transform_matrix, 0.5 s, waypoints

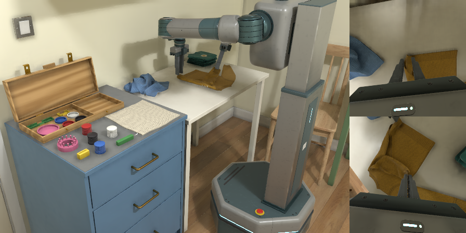R 507 -237 811, 1 46 -89, 46 -79 -41, 3. L 653 -32 803, -1 0 -100, 0 -100 0, 27. Base. Camera -596 1575 1548, 55 -69 -46, -78 -63 1
right matrix: 0.885 0.465 0.008 0.507 0.409 -0.787 0.461 -0.237 0.220 -0.405 -0.887 0.811; gripper: 0.003
left matrix: 1.000 -0.005 -0.007 0.653 -0.005 -1.000 0.003 -0.032 -0.007 -0.003 -1.000 0.803; gripper: 0.027
base: 0.000 0.000 0.000

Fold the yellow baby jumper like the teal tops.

right matrix: 0.885 0.465 0.007 0.507 0.409 -0.787 0.462 -0.238 0.220 -0.406 -0.887 0.811; gripper: 0.001
left matrix: 1.000 0.000 -0.001 0.653 0.000 -1.000 -0.001 -0.032 -0.001 0.001 -1.000 0.795
